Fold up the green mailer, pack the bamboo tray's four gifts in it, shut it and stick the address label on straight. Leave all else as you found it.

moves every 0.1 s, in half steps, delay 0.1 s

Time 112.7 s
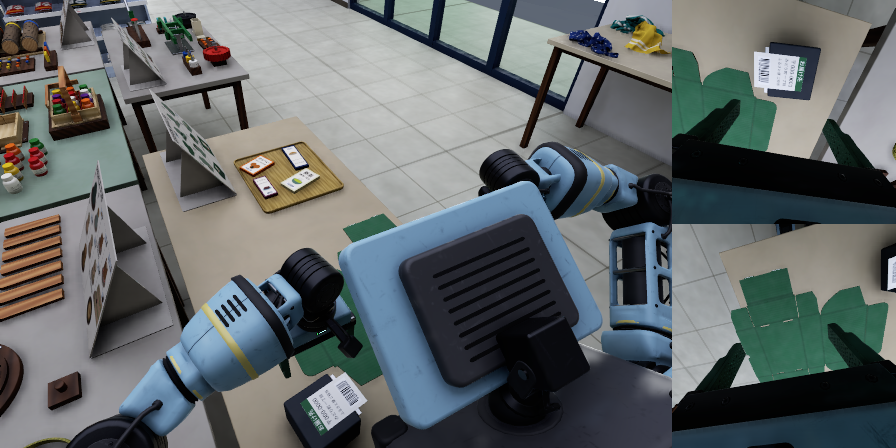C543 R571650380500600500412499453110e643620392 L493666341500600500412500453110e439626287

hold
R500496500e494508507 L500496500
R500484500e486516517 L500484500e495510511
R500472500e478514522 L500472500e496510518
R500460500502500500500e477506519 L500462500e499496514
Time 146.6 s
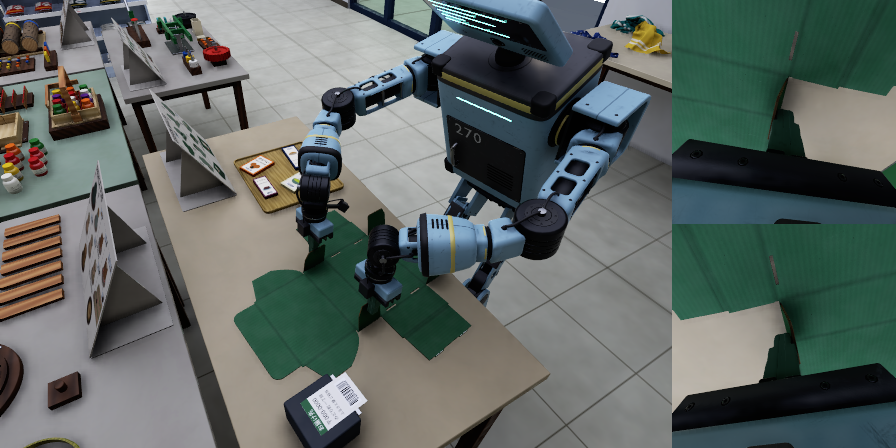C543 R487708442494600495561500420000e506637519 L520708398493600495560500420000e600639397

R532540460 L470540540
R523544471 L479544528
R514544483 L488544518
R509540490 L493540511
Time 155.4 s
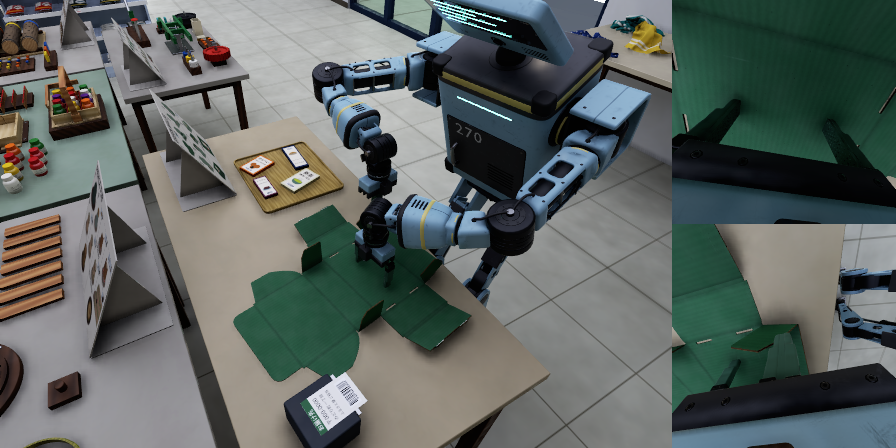C543 R530699481501600500580499560000e497628549 L527721438499600500561500420110e596648406

R451502464e501496486
R453514466e502498484
R454524469 L506504499
R459534472 L508466502
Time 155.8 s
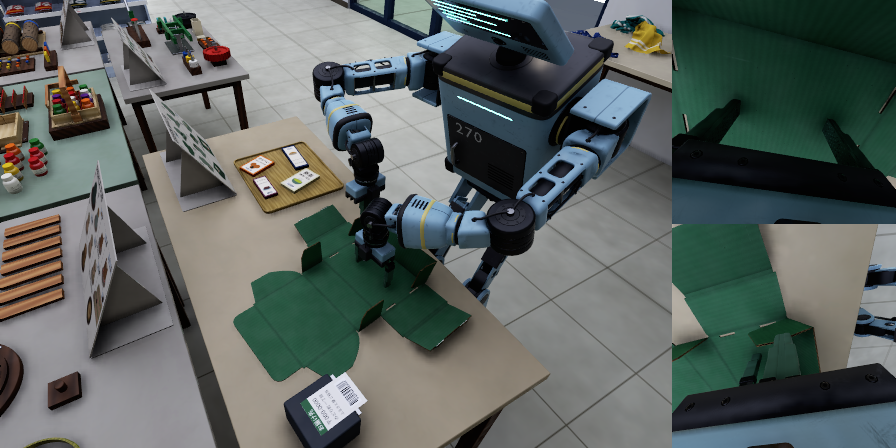C543 R520700473501600499580500560000e497627545 L527720438499600500561500421110e596648406

R466540478 L511422505
R482532490 L510394509
L521400515e502446476
L542424532
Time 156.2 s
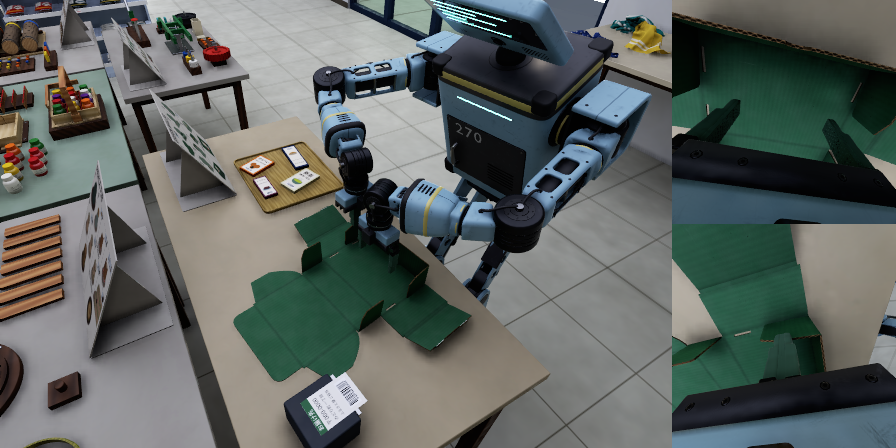C543 R515703469500600499580500560000e497629543 L530701440500600499560499420110e596639401

L563454548
L563488548
L549516536
L528536521
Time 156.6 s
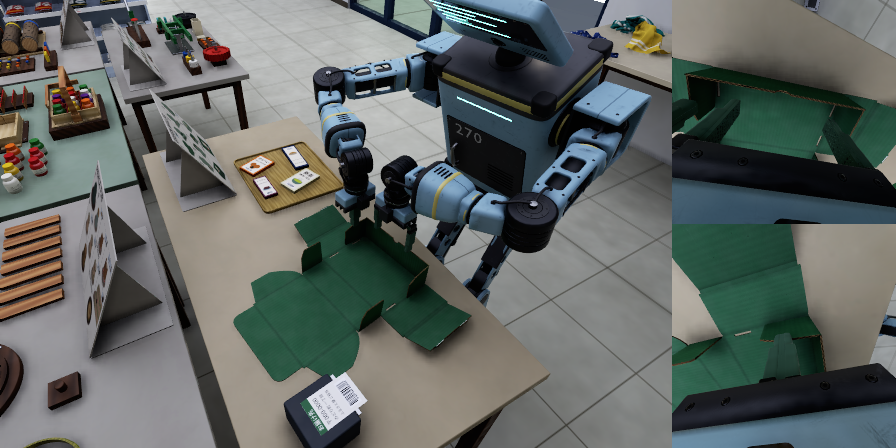C543 R515703469500600499580501560000e497629543 L543697449501600498560498420110e599638398

L508540508
L500526502
hold
hold
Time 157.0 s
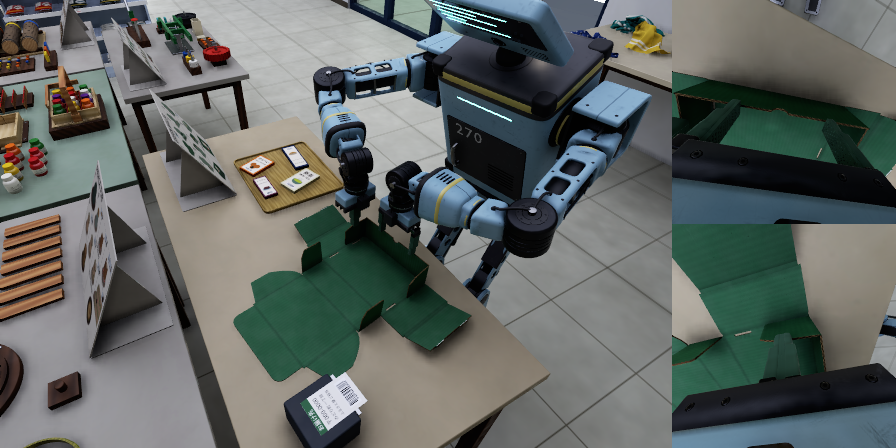C543 R515703469500600499580501560000e497629543 L544702451500600500560500420109e600641398

hold
R493482496502498499500
R477452482500496500500
R447454457494496507500e503470478
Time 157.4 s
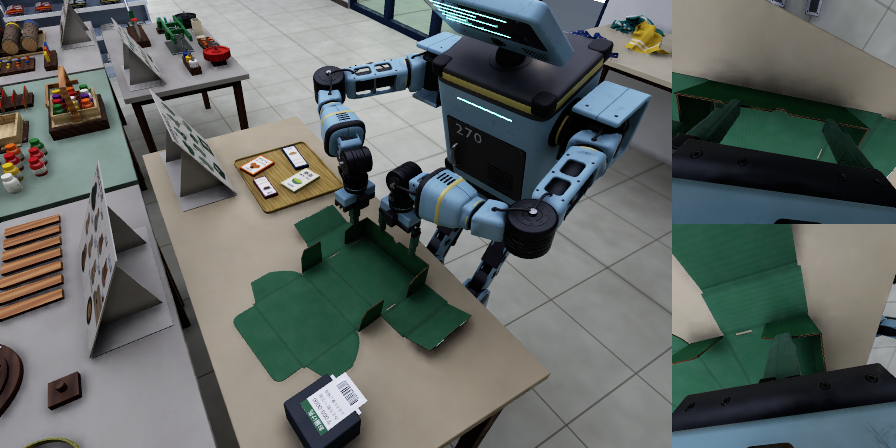C543 R513698467500600499579501561000e497627542 L544702451500600500560500420109e600641398

R422482438493498511500e507484463
R410498429491500512500e510500457
R407504431491500512500e511508453
R406502428491500512500e516506448
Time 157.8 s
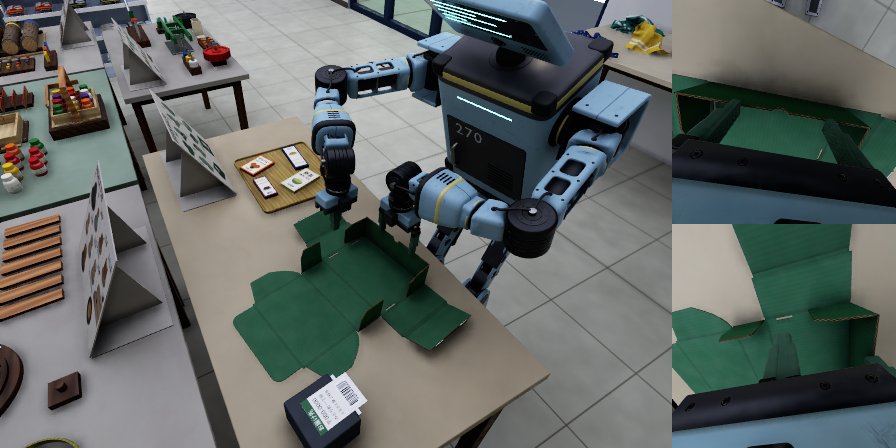C543 R495695453492599493578511562000e499626533 L544702451500600500560500420109e600641398

R408504429491500512500e520510441
R406502426489500514500e525512436
R413512432491500512500
R433532451494500509500 L499510496
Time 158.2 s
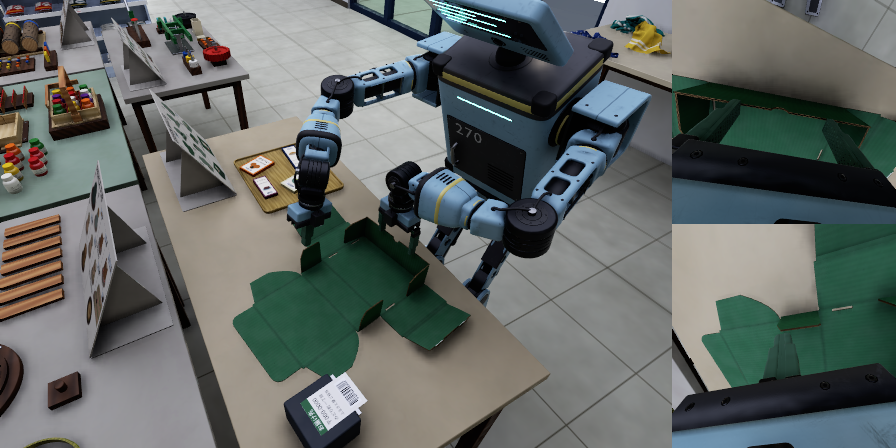C543 R476695438484598486577521560000e505629519 L544702451500600500560500420109e600641398

R461562472
R484576490500500498500
R498576500503500497500
R501550502502500499500
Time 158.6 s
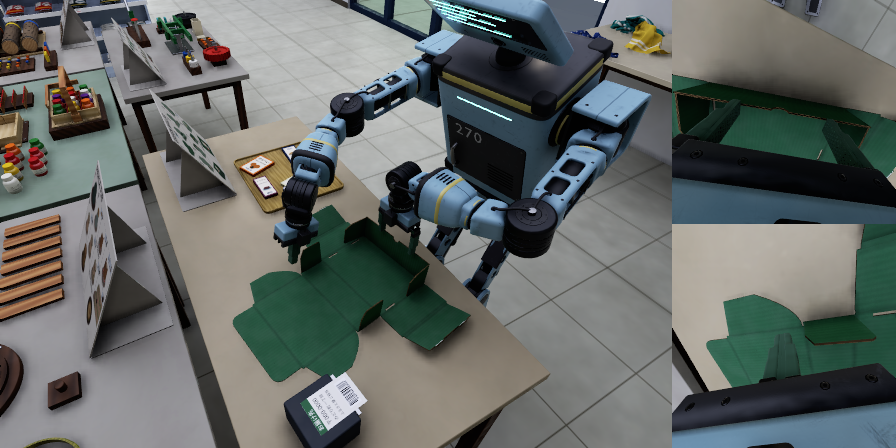C543 R471710435484598487577521560000e512638510 L544702451500600500560500420110e600641398

hold
hold
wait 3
R500504500
R500506500
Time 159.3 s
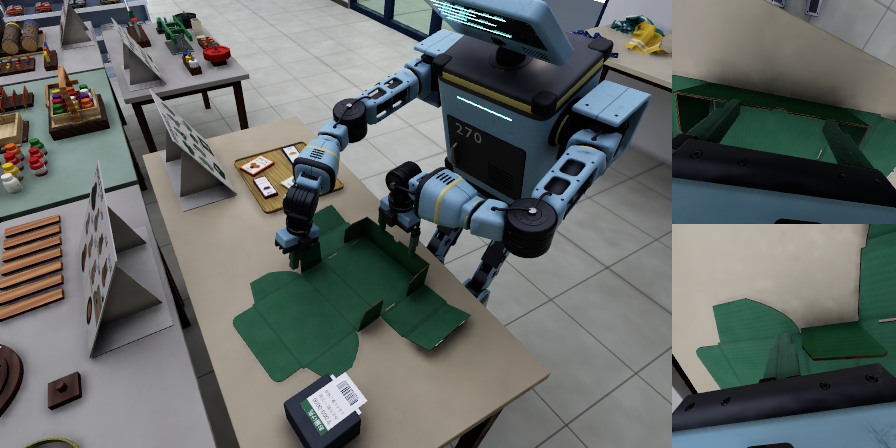C543 R471712435484598487577521561000e512639510 L544702451500600500560500420110e600641398

hold
hold
hold
R513486507
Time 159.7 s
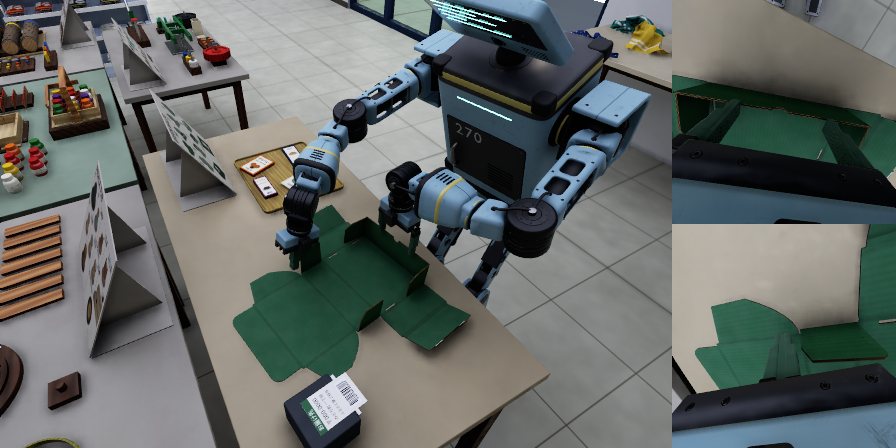C543 R471712435484598487577521561000e512640510 L544702451500600500560500420110e600641398

R525474516
R526466522500500502500e466466547
R526466521498500501500e469466544
R529470523
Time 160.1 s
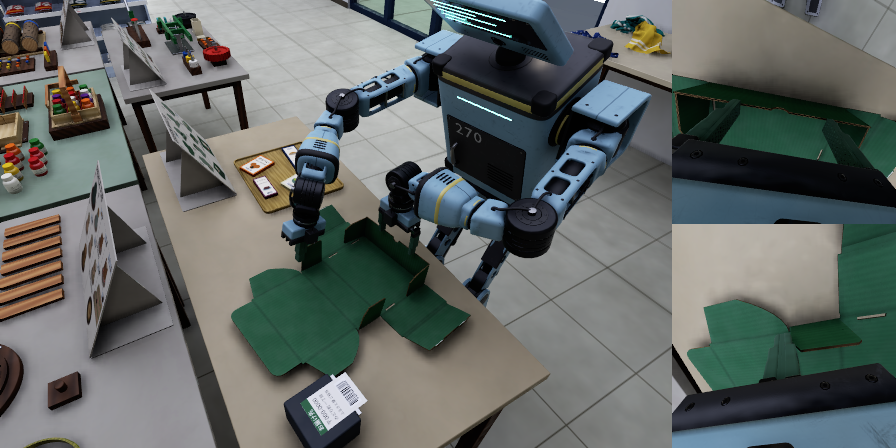C543 R477705439482597486576523560000e505633520 L544702451500600500560500420110e600641398

R535474527500500500500
R539478528500500502500
R540486530
R540492532498500500500
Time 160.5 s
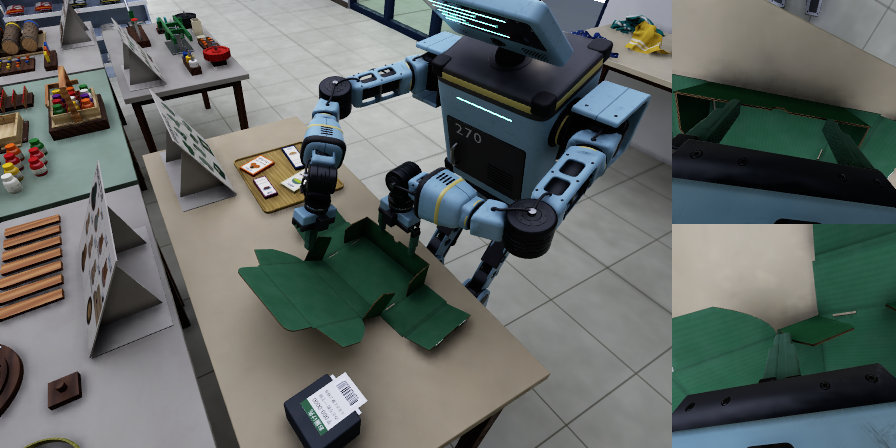C543 R484700445480597484576525560000e501629529 L544702451500600500560500420110e600641398

R540498532498498500500
R540504530500498500500e491492529
R540510530e494494523
R538518530506500493500e497502514
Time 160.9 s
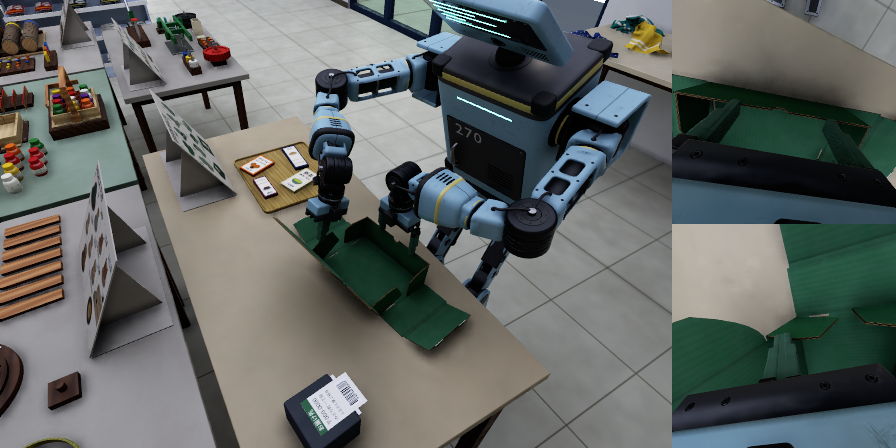C543 R492699451479596483575527560000e499627536 L544702451500600500560500420110e600641398

R532526528514500485500
R527530523523500473500
R521528517527500465517
R519522515519500474500
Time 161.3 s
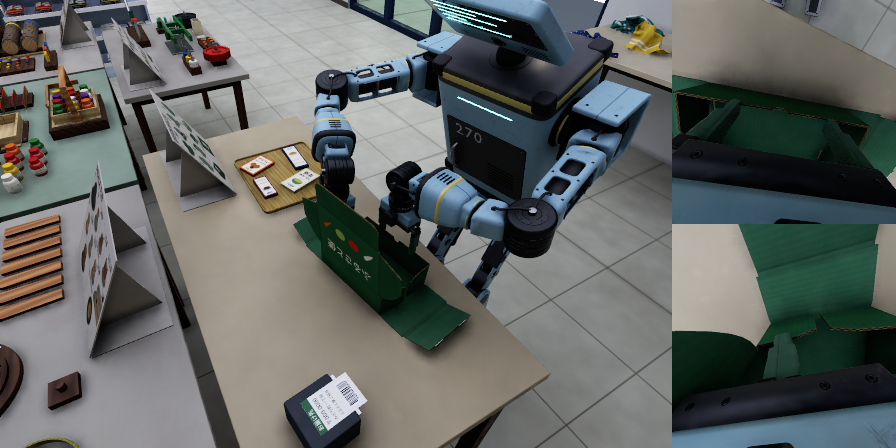C543 R499703456496600496578506562004e500629534 L544702451500600500560500420110e600641398

R519518515509500490531
R517518514
R514518511502500499522
R514514511
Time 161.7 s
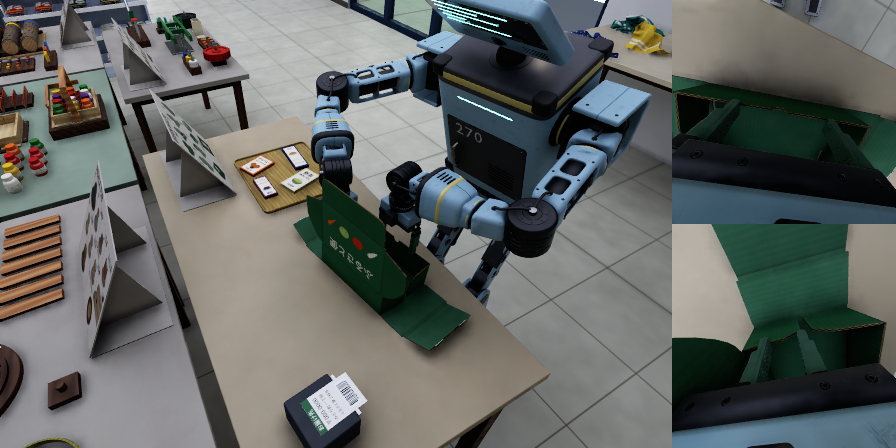C543 R503703459499600499579501562048e499630535 L544702451500600500560500420110e600641398

R513516513503500497522
R515512514
R523518518
R518520512
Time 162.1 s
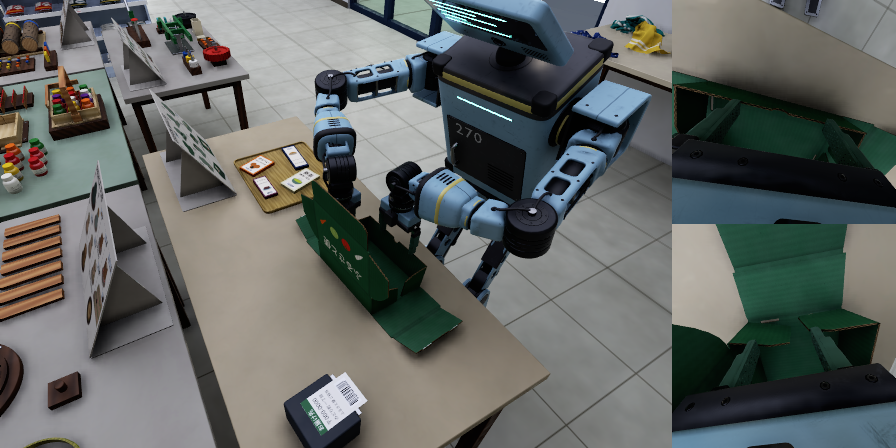C543 R505702461499600499579501562068e499629537 L544702451501600500559500419110e600641398

hold
hold
hold
L491504494
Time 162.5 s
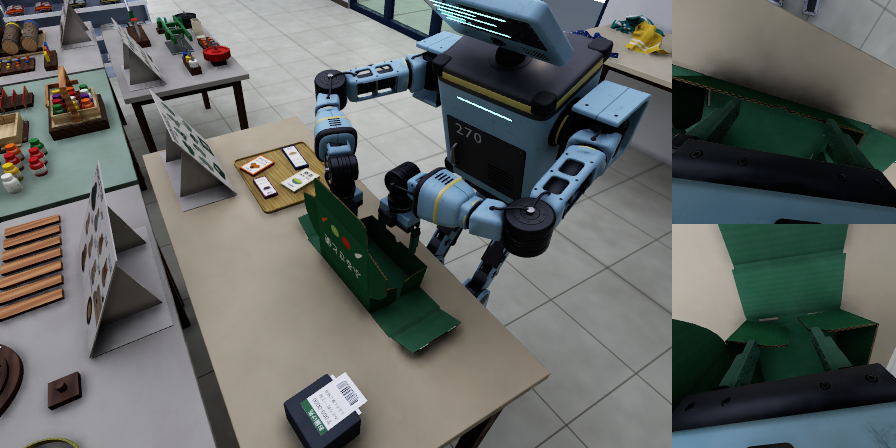C543 R506702462500600499579500562069e499629537 L544702451502600498560498420110e600641399

L484504490
L480504487
R505520503 L480504489
L485504492
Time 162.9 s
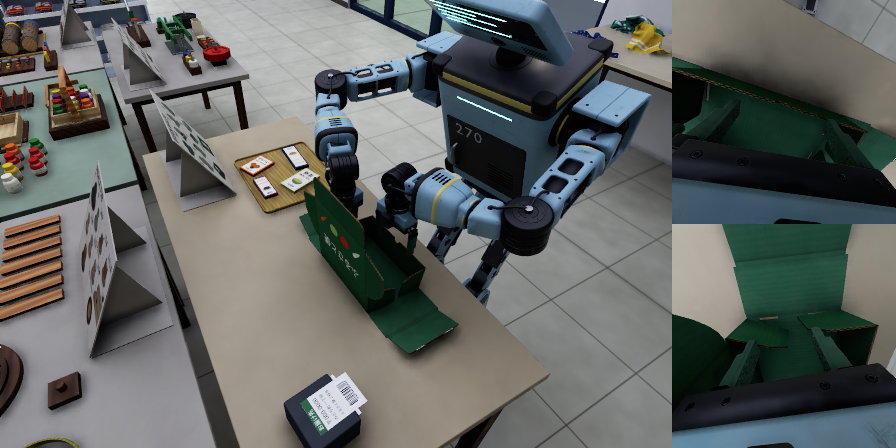C543 R506702462499600499579501562069e499629537 L541702449502600498561497421110e599641400

hold
hold
hold
L506468477500500500489e510476482
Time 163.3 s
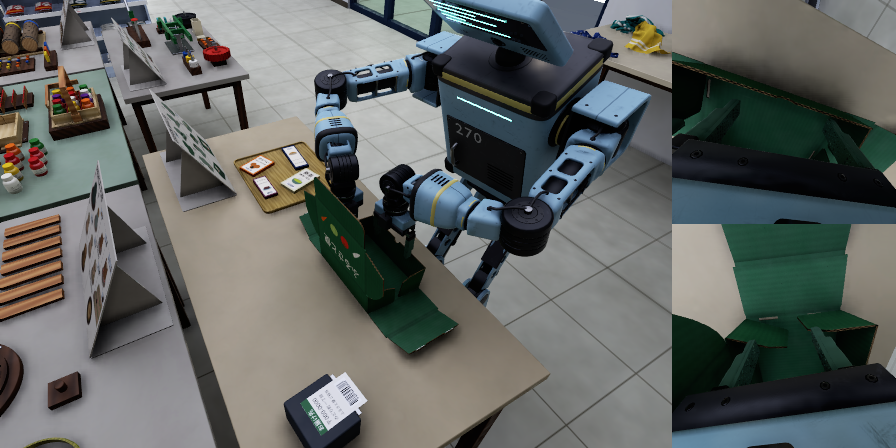C543 R506702462500600499579501562069e498629537 L541703448501600499560498420110e599641399

R503518503500498498496e500502498 L512442451500502500467e527460463
R501520502498498501500 L520456425e546468453
R502522500497498505493 L528484406502504500463e561486449
R502520500497498505500 L529496396502504500500e568492448
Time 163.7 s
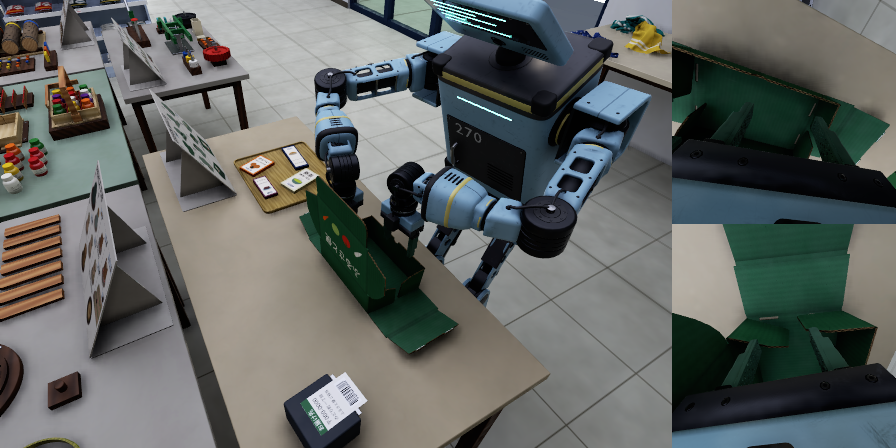C543 R506703462497600498578504562061e498628538 L545694433500600499559499419064e608635390

R500520500495498505500 L529500394500504500470e566492454
R500520502495498505500 L531498396500504500500e565492462
R501520502495498505496 L531498396500504500473e563490468
R501520502497498505500 L529504396500504498500
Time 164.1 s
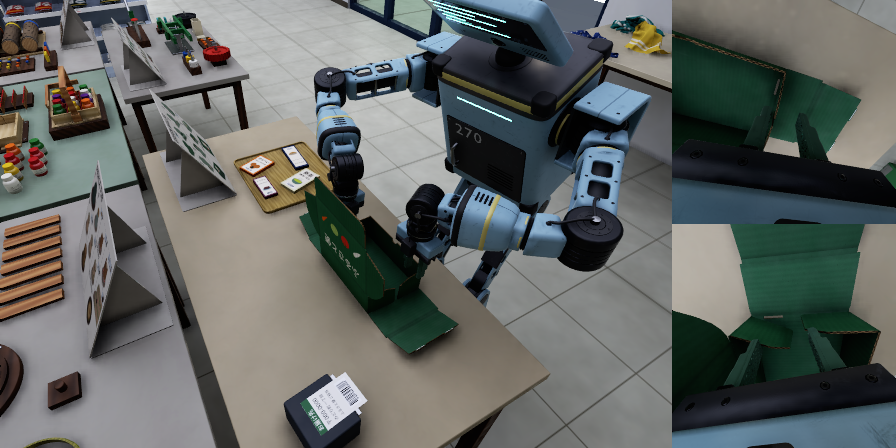C543 R505703462492599493577511563056e498628539 L552693410500600499556499417020e623633381

R501518502497498505500 L529510396500506500488
R501520502495498505500 L526520397500506500500
R501520502495498505500 L524532399500506500495
L523540403500506500500
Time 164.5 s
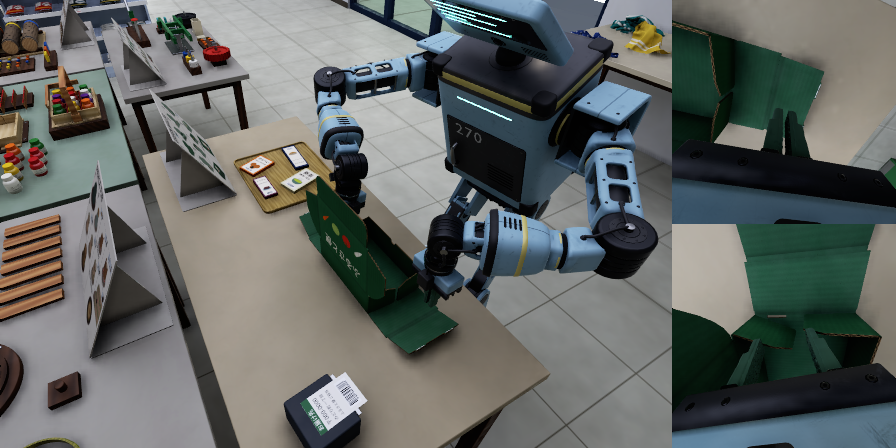C543 R505704461487599489576517563055e498628541 L557697390500600500553500415000e632633378

L521542410500506500500e524508495
L511526443
L503508480
hold
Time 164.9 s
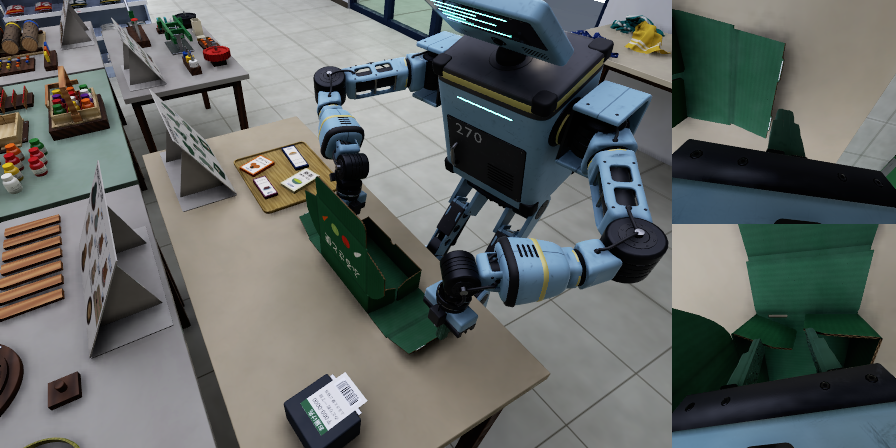C543 R505704461487598488575518563056e498628541 L561703375500600500550500413000e637635377

hold
L500538500
L502574500
L501582506
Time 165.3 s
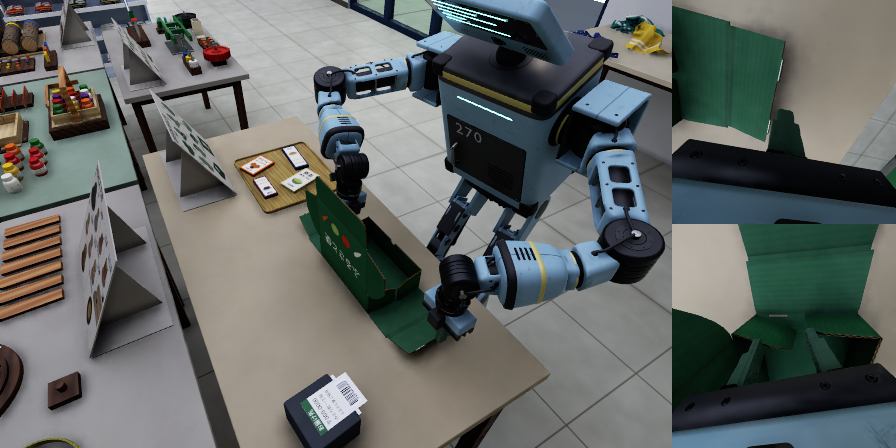C543 R505704461487598488575518563056e498628541 L561711375500600500550500413000e636639378

L494560509
L489516520
L483472527500500502510e490484498
L480448532500500502507
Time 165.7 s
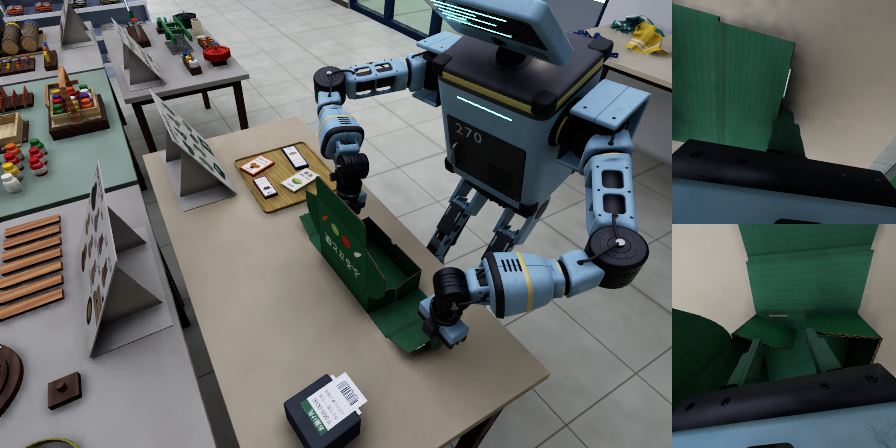C543 R505704461487598488575518563056e498629541 L559716378500600500550500414000e634641379

L479444536502500500526
L476448542509500504500
L473452543518500510539
L475462537523500518500
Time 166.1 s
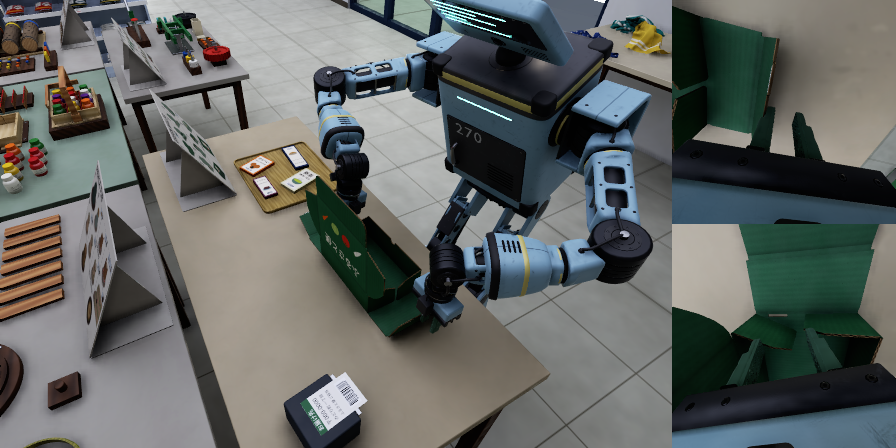C543 R505704461487598488575518563056e498629541 L554704387496600506550508414039e633638378

L476474531523498524532
L471482534519494533500
L466490539515492541521
L463496545508488543500e540516495
